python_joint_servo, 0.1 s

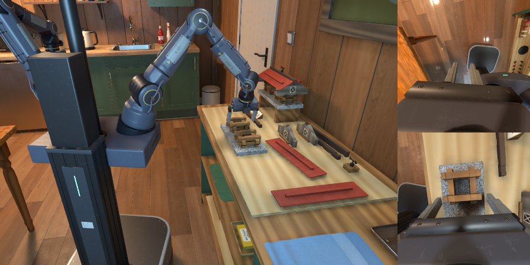R joints 51 25 -33 97 41 50 -121, 241 -600 99, 35 10 -93, 26 -97 0, 110. L joints 20 -7 9 114 -20 70 -5, 316 326 283, 0 0 -100, 0 -100 0, 29. Torso joints 539. Base. Camera -945 -525 610, 89 10 -44, 10 -99 -1
right.servo_j([0.882, 0.444, -0.570, 1.691, 0.724, 0.877, -2.119])
right.gripper.move(0.110)
left.servo_j([0.342, -0.122, 0.156, 1.982, -0.345, 1.230, -0.082])
left.gripper.move(0.029)
torso.move(0.539)
base.move(0.000, 0.000, 0.000)

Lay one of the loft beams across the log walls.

right.servo_j([0.748, 0.496, -0.644, 1.553, 0.614, 0.921, -1.927])
right.gripper.move(0.070)
left.servo_j([0.342, -0.122, 0.156, 1.979, -0.345, 1.233, -0.082])
torso.move(0.538)
